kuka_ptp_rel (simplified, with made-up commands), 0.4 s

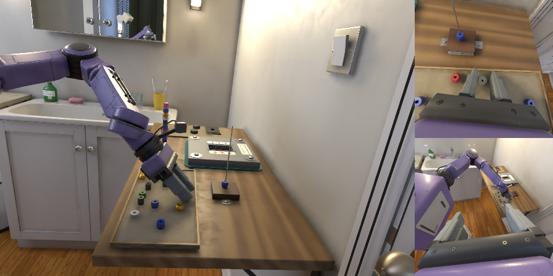R joints 125 61 99 107 131 84 -74, 366 -85 1277, -6 86 -50, 95 21 25, 94. L joints 121 64 44 106 39 58 59, 617 374 895, 65 18 -73, 27 -96 0, 30. Torso joints 684. Camera 820 -150 1216, -29 91 -31, 94 33 9

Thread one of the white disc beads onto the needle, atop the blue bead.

R: PTP_REL {A1 -0.03, A2 -0.10, A3 -0.03, A4 -0.09, A5 -0.03, A6 -0.01, A7 -0.02}
L: PTP_REL {A1 -0.11, A2 -0.13, A3 0.02, A4 -0.22, A5 0.11, A6 -0.13, A7 0.03}
L: GRIP(13.5)
